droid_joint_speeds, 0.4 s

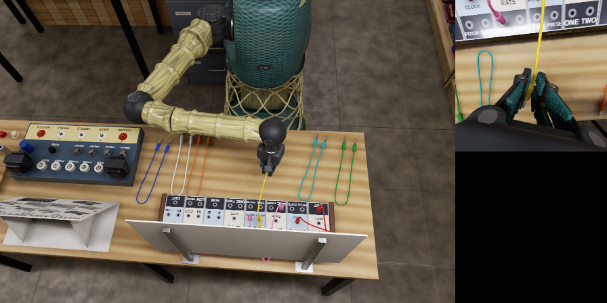R joints 97 27 96 106 96 97 102, 675 37 968, 5 -1 -100, -38 -93 -1, 12. Torso joints 525. Base. Camera 1233 18 2160, -46 -10 -88, -8 99 -7

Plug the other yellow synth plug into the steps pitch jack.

[0.26, -0.25, -0.18, 0.07, -0.70, -0.04, -0.07, 1.00, 0.000, 0.000, 0.000, 0.000]
